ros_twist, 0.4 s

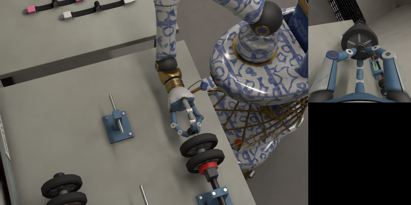R 409 238 84, 5 100 0, 87 -4 50, 25, tips 0 -16 145, 20 13 145, -18 11 146. Base. Camera 810 806 1537, -20 -43 -88, -93 37 3

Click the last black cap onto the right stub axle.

twist: {linear: {x: -0.009, y: 0.020, z: -0.008}, angular: {x: 0.00, y: 0.00, z: 0.00}}
gripper: {position: 0.039}
thumb: {thumb_x: 0.000, thumb_y: 0.000, thumb_z: 0.000}
index: {index_x: 0.000, index_y: 0.000, index_z: 0.000}
middle: {middle_x: 0.000, middle_y: 0.000, middle_z: 0.000}
cmd_vel: {linear: {x: 0.000, y: 0.000}, angular: {z: 0.000}}
